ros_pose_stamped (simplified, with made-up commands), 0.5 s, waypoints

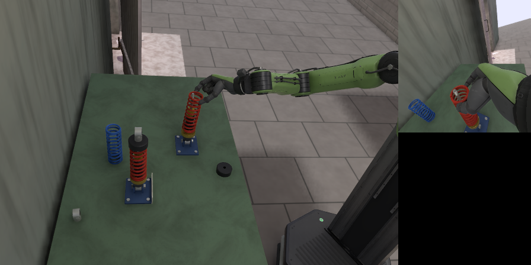R 554 -526 237, 77 -16 -61, -20 -98 0, 27, tips 14 18 124, 15 75 125, 6 45 62, -10 43 56. Base. Camera 1123 253 916, -46 -60 -66, -85 52 11
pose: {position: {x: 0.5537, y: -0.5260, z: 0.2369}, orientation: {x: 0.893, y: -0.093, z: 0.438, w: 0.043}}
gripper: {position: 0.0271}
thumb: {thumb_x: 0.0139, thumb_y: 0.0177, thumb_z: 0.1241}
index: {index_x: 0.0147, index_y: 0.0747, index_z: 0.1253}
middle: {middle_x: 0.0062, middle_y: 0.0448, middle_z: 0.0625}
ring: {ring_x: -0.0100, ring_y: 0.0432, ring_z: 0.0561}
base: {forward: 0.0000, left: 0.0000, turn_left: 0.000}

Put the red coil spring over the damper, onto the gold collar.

pose: {position: {x: 0.5617, y: -0.5266, z: 0.2300}, orientation: {x: 0.895, y: -0.081, z: 0.438, w: 0.038}}
gripper: {position: 0.0121}
thumb: {thumb_x: 0.0189, thumb_y: 0.0457, thumb_z: 0.1171}
index: {index_x: 0.0182, index_y: 0.0482, index_z: 0.1173}
middle: {middle_x: 0.0062, middle_y: 0.0449, middle_z: 0.0624}
ring: {ring_x: -0.0100, ring_y: 0.0433, ring_z: 0.0561}
base: {forward: 0.0000, left: 0.0000, turn_left: -0.001}
